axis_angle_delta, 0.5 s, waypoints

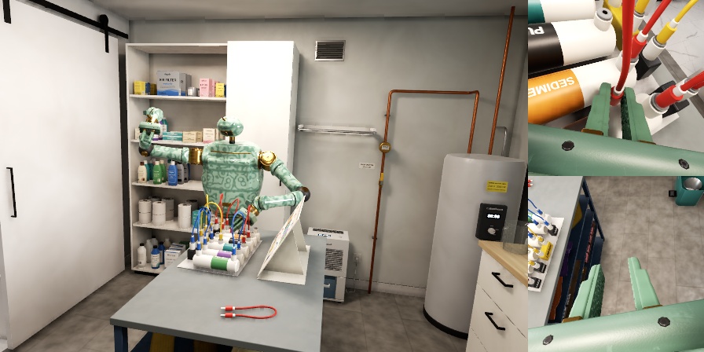R 434 -380 487, 73 13 -67, 24 -97 8, 28. L 526 148 73, 59 -59 -55, -64 -76 13, 14. Base. Camera 2126 578 642, -97 -17 -17, -18 98 4

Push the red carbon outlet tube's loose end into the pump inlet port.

left position: 5.9 -1.5 5.4; rotation: 0.31 0.27 -0.91 11.8; gripper: 0.0
base: 0.0 0.0 0.0
